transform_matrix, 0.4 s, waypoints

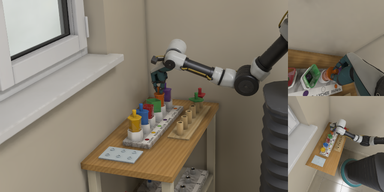R 568 -418 130, 0 0 -100, 72 -69 0, 3, tips 16 33 125, 16 58 126, 7 44 65, -10 42 57, -21 41 52. Base. Camera 302 1498 809, 16 -93 -34, -99 -16 -5
matrix: 0.694 0.720 0.004 0.568 0.720 -0.694 0.001 -0.418 0.003 0.002 -1.000 0.130; gripper: 0.003; thumb: 0.016 0.033 0.125; index: 0.016 0.058 0.126; middle: 0.007 0.044 0.065; ring: -0.010 0.042 0.057; little: -0.021 0.041 0.052
base: 0.000 0.000 0.000

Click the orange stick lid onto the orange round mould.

matrix: 0.695 0.719 -0.006 0.567 0.719 -0.695 -0.002 -0.417 -0.006 -0.003 -1.000 0.150; gripper: 0.000; thumb: 0.016 0.043 0.122; index: 0.018 0.049 0.123; middle: 0.007 0.045 0.065
base: 0.000 0.000 -0.001
